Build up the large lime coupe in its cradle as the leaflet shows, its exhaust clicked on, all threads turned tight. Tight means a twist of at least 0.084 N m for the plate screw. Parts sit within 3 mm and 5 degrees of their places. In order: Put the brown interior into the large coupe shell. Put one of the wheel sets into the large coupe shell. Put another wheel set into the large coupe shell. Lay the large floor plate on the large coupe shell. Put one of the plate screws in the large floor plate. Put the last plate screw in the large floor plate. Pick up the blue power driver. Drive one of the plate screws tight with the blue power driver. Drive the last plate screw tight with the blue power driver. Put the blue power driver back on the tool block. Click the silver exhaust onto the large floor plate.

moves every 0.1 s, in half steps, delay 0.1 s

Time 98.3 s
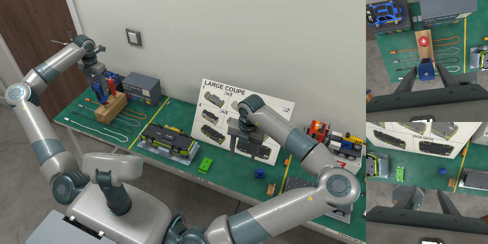C546 R550731417500600500590500456070e598675347 L388723522501600500590499456068e335680459

L559382497504500501500e571432511
L600420498504500501500e584442520
L630460497506500501500e593454529
L648486497506498501500e598462530
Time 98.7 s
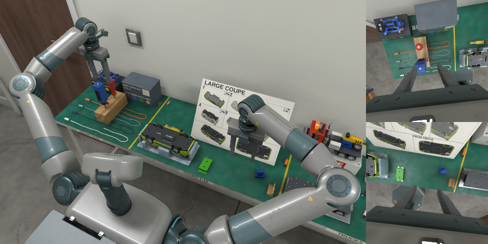C546 R550731417500600500590500456070e598676347 L398708522500600502590500456068e343671460

L653500496506498501500e602470531
L655506496506498499500e607472529
L652516502
L648532512506500499500
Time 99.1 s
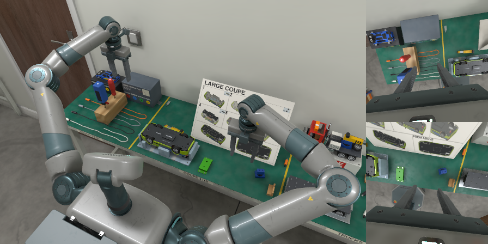C546 R550731417500600500590500456070e598676347 L422708522499600505590503457068e358666465

L638554524507500497500
L626574534
L617586543507498497500e603532537
L612592546e606538533
